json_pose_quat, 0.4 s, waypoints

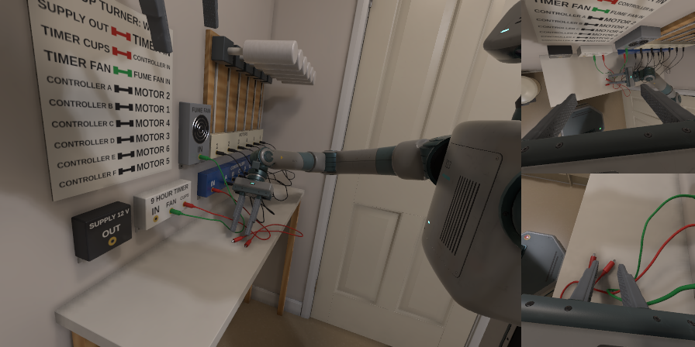R 592 -119 35, -2 60 -80, 100 3 0, 39. L 594 163 514, 18 -49 -85, 0 -87 50, 128. Base. Camera 336 510 403, 31 -92 -25, -93 -34 10
{"right": {"position": [0.592, -0.119, 0.035], "rotation": [0.229, -0.660, -0.680, -0.220], "gripper": 0.039}, "left": {"position": [0.594, 0.163, 0.514], "rotation": [0.258, 0.962, 0.024, 0.085], "gripper": 0.128}, "base": [0.000, 0.000, 0.000]}

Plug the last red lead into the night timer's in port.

{"right": {"position": [0.597, -0.106, 0.023], "rotation": [0.231, -0.653, -0.686, -0.222]}, "left": {"position": [0.593, 0.163, 0.514]}}
